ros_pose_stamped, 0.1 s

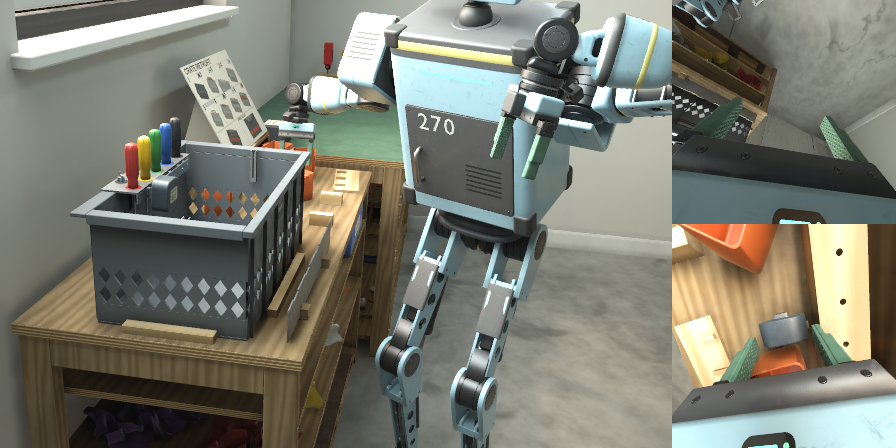R -179 -701 71, 24 16 -96, 52 -85 -1, 75. L 367 249 383, 16 -13 -98, 62 78 0, 110. Base. Camera 1493 719 703, -75 -56 -36, -61 79 5
right_pose: {position: {x: -0.1791, y: -0.7015, z: 0.0710}, orientation: {x: -0.953, y: -0.267, z: -0.138, w: 0.043}}
right_gripper: {position: 0.0745}
left_pose: {position: {x: 0.3674, y: 0.2490, z: 0.3830}, orientation: {x: 0.328, y: 0.939, z: -0.033, w: 0.098}}
left_gripper: {position: 0.1100}
base: {forward: 0.0000, left: 0.0000, turn_left: 0.000}

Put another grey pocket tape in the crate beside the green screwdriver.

right_pose: {position: {x: -0.1773, y: -0.7004, z: 0.0660}, orientation: {x: -0.953, y: -0.267, z: -0.138, w: 0.043}}
